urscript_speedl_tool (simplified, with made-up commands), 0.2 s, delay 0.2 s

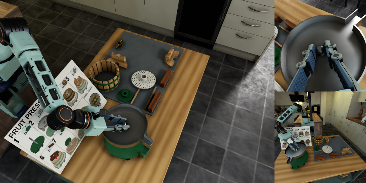R -65 811 396, 67 70 26, 37 0 -93, 24. Base. Camera 1867, 0 82 57, 100 0 0

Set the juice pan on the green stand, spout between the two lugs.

speedl(in_tool([-0.131, -0.002, 0.130, 0.00, 0.00, 0.00]), a=5)
rq_move(255)
set_base([0.000, 0.000, 0.00])
